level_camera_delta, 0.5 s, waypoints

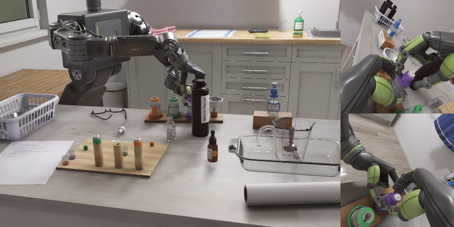R 68 411 1418, -1 100 1, 85 0 52, 35, tips 15 22 125, 23 72 125, 6 71 126, -10 40 66, -21 39 60. L 71 449 1419, -17 26 -95, -98 1 18, 32, tips 16 -23 125, 24 -70 125, 6 -70 125, -10 -43 56, -22 -41 51. Base. Camera 512, -1 32 95, 100 3 0

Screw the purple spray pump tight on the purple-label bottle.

R500500501500486499499t500500500i500500500m500501500r500500500l500500500 L500500500500500500486t502476494i498513496m500510497r500500500l500500500 B500500500
